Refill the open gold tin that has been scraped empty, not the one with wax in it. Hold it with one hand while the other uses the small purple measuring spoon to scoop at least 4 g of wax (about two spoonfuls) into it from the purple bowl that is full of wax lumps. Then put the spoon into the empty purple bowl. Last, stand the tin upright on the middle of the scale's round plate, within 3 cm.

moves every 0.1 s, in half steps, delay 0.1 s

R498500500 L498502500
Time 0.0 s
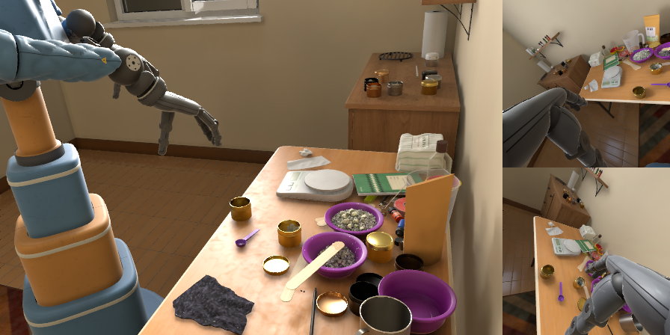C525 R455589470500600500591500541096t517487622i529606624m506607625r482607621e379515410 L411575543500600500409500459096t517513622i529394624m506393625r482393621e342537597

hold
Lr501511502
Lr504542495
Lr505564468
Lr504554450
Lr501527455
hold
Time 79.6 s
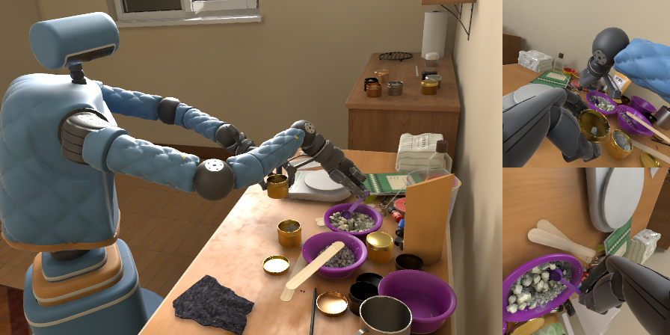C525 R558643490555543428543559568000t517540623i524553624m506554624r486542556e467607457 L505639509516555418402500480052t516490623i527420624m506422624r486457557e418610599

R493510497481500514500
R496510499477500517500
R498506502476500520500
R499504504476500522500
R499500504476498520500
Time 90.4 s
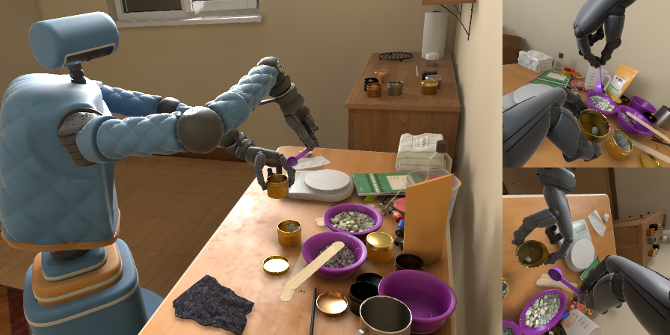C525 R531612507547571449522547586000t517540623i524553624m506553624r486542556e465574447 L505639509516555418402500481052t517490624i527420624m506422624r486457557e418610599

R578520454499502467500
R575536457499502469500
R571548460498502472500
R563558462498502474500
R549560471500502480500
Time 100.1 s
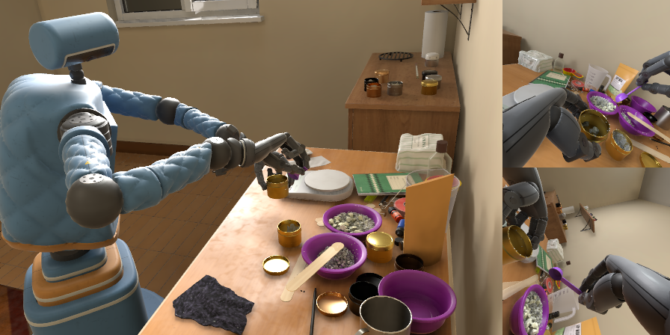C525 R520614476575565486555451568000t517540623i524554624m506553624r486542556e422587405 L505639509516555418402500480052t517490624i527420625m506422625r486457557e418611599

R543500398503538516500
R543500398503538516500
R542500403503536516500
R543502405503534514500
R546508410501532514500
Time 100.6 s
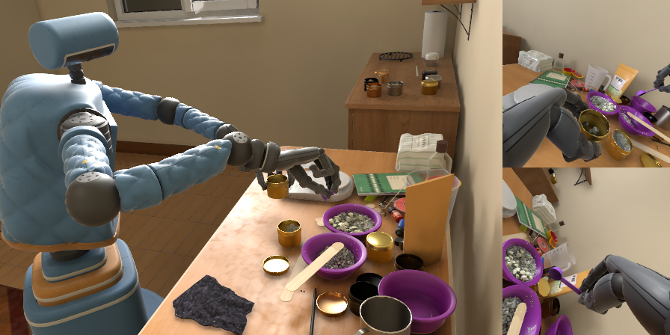C525 R532614447555576466581460542000t517540623i524554624m506553624r486542556e423586405 L505639509516555418402500480052t517490624i527420625m506422625r486457557e418611599

R549512416501530512500
R551516423502528510500
R551520425502526510500
R552522427502524510500
R552520429500524510500
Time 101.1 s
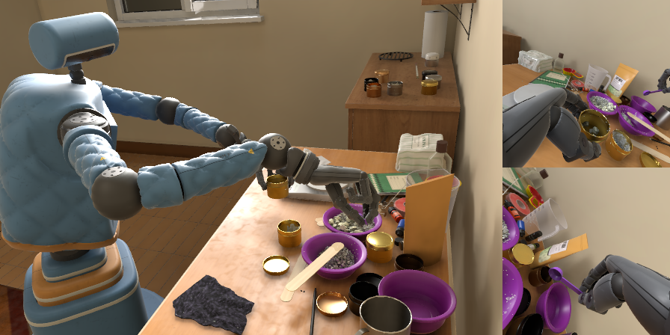C525 R547619421532584455595471514000t517540623i524554624m506553624r486542556e436587412 L505639509516555418402500480052t517490624i527420625m506422625r486457557e418611599

R552520429500526510500e566502549
R553520431500524508500e570498558
R548514438499522506500
R538514449501518506500
R527510463501512504500
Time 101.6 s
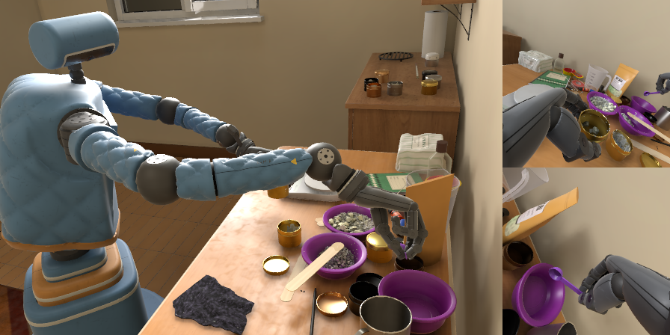C525 R559625404515586452598480494000t517540623i524554624m506553624r486542556e450587423 L505639509516555418402500480052t517490624i527420625m506422625r486457557e418610599

R514504479498508502500
R504500491
R500498498
R498500500
hold
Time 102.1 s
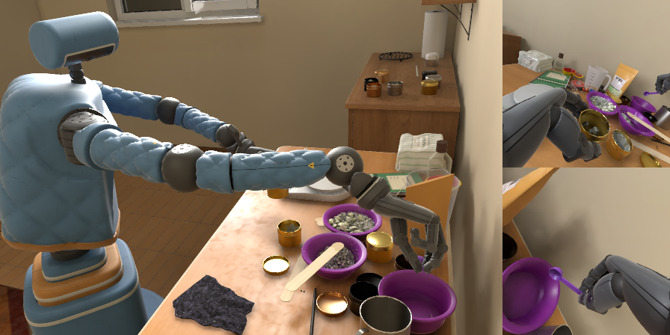C525 R564626397509587452598483487000t517540623i524554624m506553624r486542556e458588433 L505639509516555418402500480052t517490624i527420625m506422625r486457557e418610599

hold
hold
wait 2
R492498502
hold
hold
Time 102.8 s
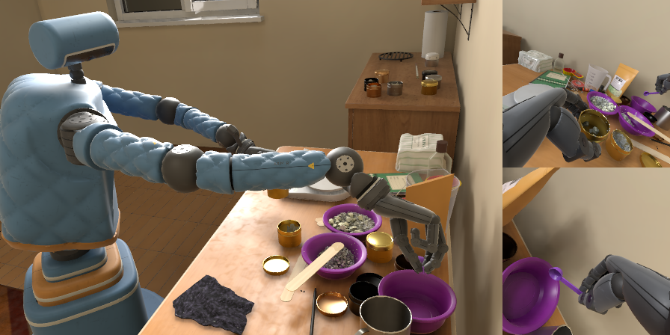C525 R563626397509587451598483487000t517540623i524554624m506553624r486542556e458588433 L505639509516555418402500480052t517490624i527420625m506422625r486457557e418610599

R495498505
hold
hold
R496508501
R497522503500498500500
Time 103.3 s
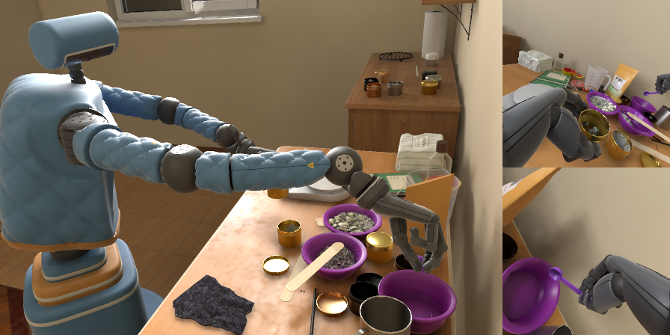C525 R563626398509587451598483487000t517540623i524554624m506553624r486542556e457588432 L505639509516555418402500480052t517490624i527420625m506422625r486457557e418610599

R497540507500496502500
R497556507500496502500
R498562509500494500500
R497562507500494500500
R497552507
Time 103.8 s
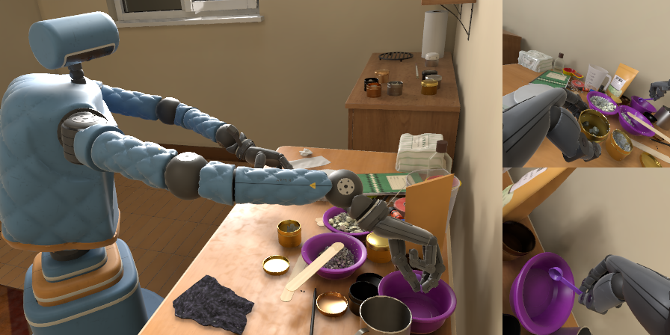C525 R564641399510587452598484492000t517540623i524554624m506553624r486542556e459594434 L505639509516555418402500480052t517490624i527420625m506422625r486457557e418610599

R497542507500498500500
R495528505
R495520505t501513495i499491496m500495497
R494512501t500505498i500497499m500498499
R495506503t500499500i500501500m500501500
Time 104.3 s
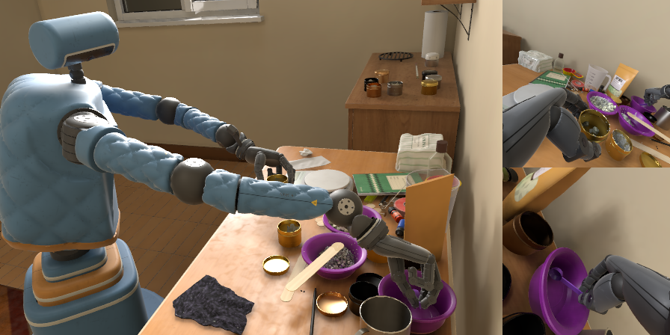C525 R565649399511587452598484493000t517540623i524554624m506553624r486542556e460597437 L505639509516555418402500480052t517490624i527420625m506422625r486457557e418610599

Rt500499500m500501500
Rt500499500i500502500m500502500
Rt500498500i500502500m500502500
Rt500495500i501505500m500506500r500500501
R495496503t500490500i501510500m500511500r500499505 L497498503
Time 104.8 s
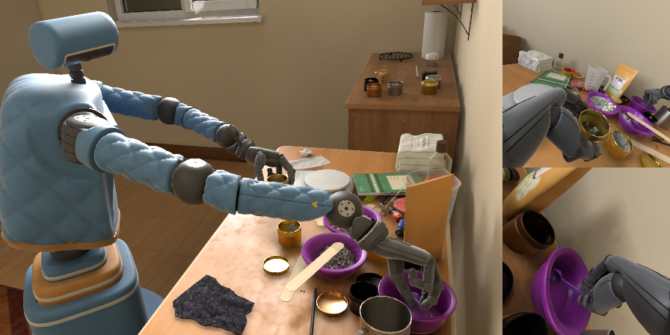C525 R565650400511587452598484493003t517537623i524556624m506556624r486542556e460598437 L505639509516555418402500480052t517490624i527420625m506422625r486457557e418610599

R495490503r500497506 L499494504500498500500
R494478501r500498507 L502484508
R492466502r500499505 L505474511500496500500
R492452502i500501500r500500504 L511464520500494500500
R492442502 L514458528500492498500
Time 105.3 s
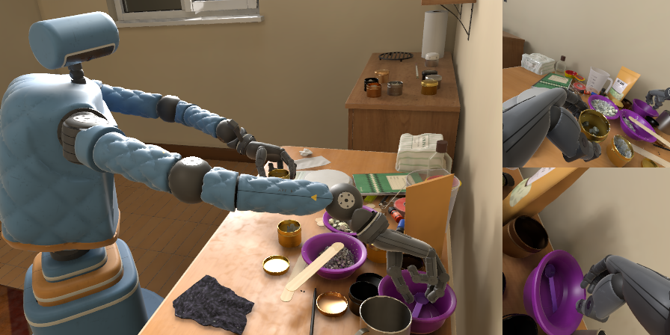C525 R564644400510587452598484493022t517528623i525566624m506566624r487540564e459596436 L506635511518555419402500478052t517490624i527420625m506422625r486457557e418609600

R489436506 L523456540500490498500
R483434508r500500501e490468482 L529456549500488500500e507466515
R481434506 L535454556500486500500e509458512
R479434507 L537454557500486500500e508448508
R472432510 L540458561500484500500e507448505
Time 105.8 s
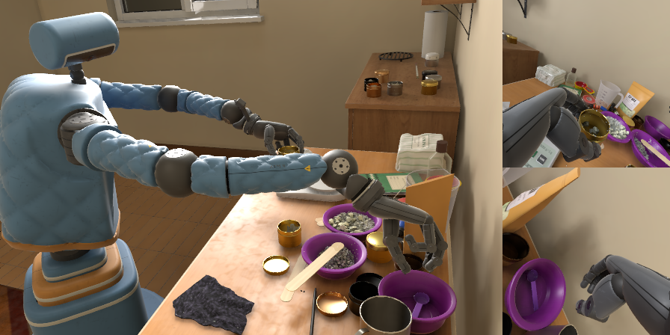C525 R562627401511587452598484493023t517527623i525566624m506566624r487540567e455588429 L515623523527555421405500467052t517490624i527420625m506422625r486457557e420601605

R466432514 L542458562500484500500
R457432518 L543462564500484500500
R449432521 L540464563500484500500
R445434522 L537468559500484500500
R449440521 L535470556500486498500
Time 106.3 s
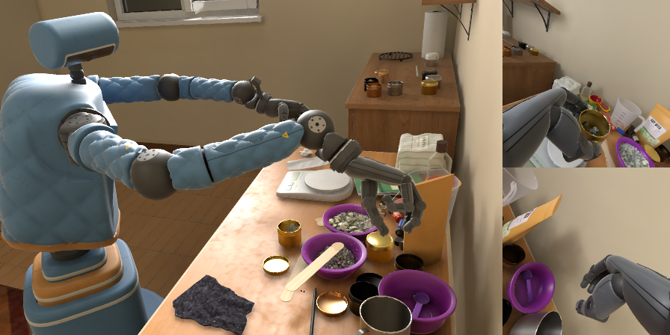C525 R551608405511587452598484493023t517527623i525566624m506566624r487540567e446584420 L528612540538555426411499454052t517490624i527420625m506422625r486457557e421592606

R462454514 L526478544500488498500
R473470510 L514486528500492500500
R485486507 L505494511
L499498504
R498500500 L497500503500498498500
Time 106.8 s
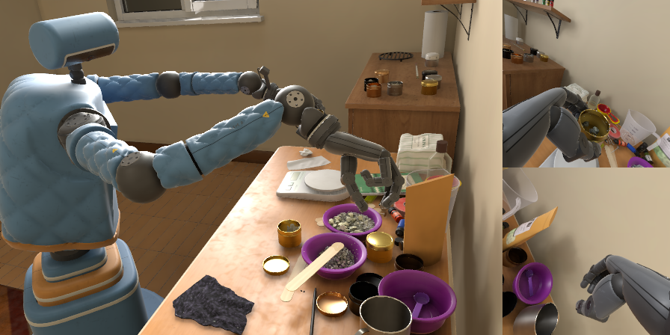C525 R544599408511587452598484493023t517527623i525566624m506566624r487540567e441583416 L535607549543555429415499448052t517490624i527420625m506422625r486457557e421589603

L494500501
hold
hold
hold
L492500502
R498502502
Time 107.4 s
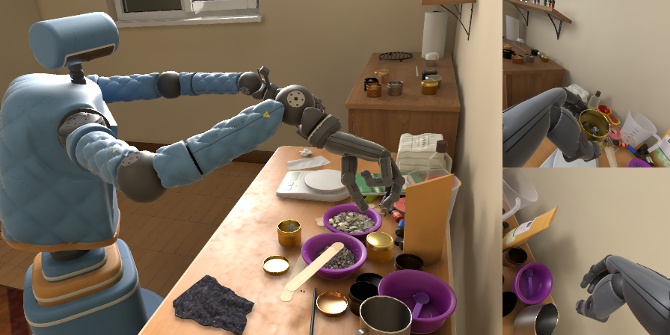C525 R544599408511587452598484493023t517527623i525566624m506566624r487540567e442583416 L535607549544555429415500447052t517490624i527420625m506422625r486457557e421589603

hold
R498500500
hold
hold
R497502503 L494506501
R498514502498500500500e512516508 L494518501e505528497
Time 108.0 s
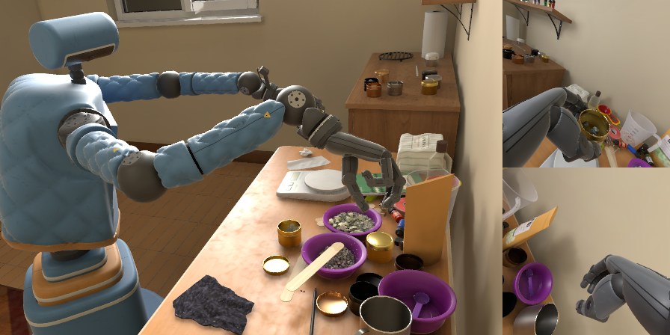C525 R545599408511587452598484493023t517527623i525566624m506566624r487540567e442583416 L535607549544555429415500447052t517490624i527420625m506422625r486457557e421589603

R500530502e516538509 L496532501500500502500e510558500
R500546502e516554507 L498548502e515580503
R500552500500500502500e513556503 L498554500e513588503
R496550501e511552504 L496550501e513584501
R497546503e509548502 L496546501e512576499
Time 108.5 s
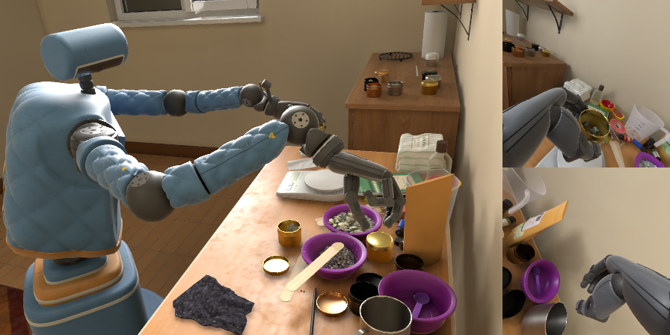C525 R545610408509587452599486493023t517527623i525566624m506566624r487540567e443593417 L535619549544556429415499447052t517490624i527420625m506422625r486457557e423606605

R496542501e509546502 L496542501e512570499
R498538500e511544502 L496540499e512568499
R496538501e511544502 L496538499e514566499
R496538501e509544502 L496540501e513568495
R496540501e507540503 L496540501e512568491
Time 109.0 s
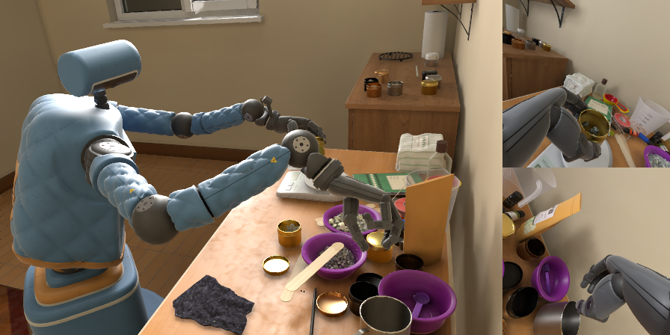C525 R545622408509587452599485493023t517527623i525566624m506566624r487540567e444605416 L535631549544556429415499447052t517490624i527420625m506422625r486457557e426627607

R496536499e506536501 L496536499e512566491
R496536499e504536501 L494536499e511568485
R496532499500500498500e504532501 L494532499e510566479
R494522499e504526501 L494520499e511558477
R492508500e505514503 L493504497500500498500e509536474
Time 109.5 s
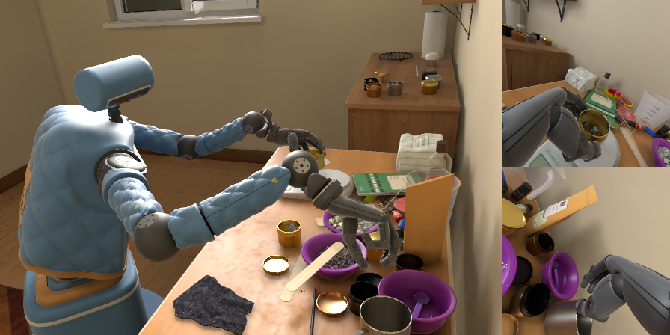C525 R545632408510587451599485493023t517527623i525566624m506566624r487540567e443615415 L534641549544556429415499447052t517490624i527420625m506422625r486457557e429650603

Le502512481
R494494499502500498500
L498502500
hold
hold
